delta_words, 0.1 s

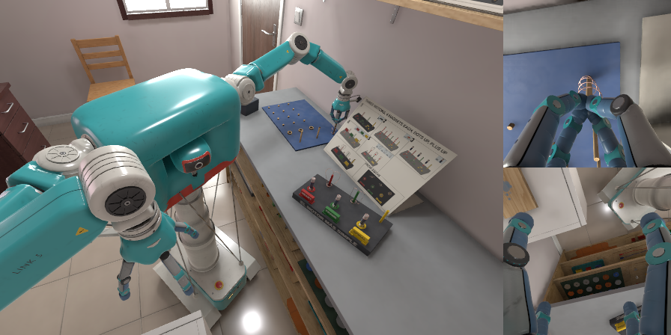R -155 421 186, 0 100 0, 65 0 76, 126, tips 0 -73 123, 72 0 123, 0 72 123, -72 0 123. L 444 653 1018, 4 100 3, 86 -2 -51, 0, tips 0 5 121, 6 0 122, 0 -5 121, -5 0 121. Base. Camera 745, 1 70 72, 100 -2 0

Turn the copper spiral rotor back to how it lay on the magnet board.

R right 0i500500500r500500500 L left 1 down 1 away 5 tipaway 0 open 1t500499501i496500499m500502500r501500500 B500500500
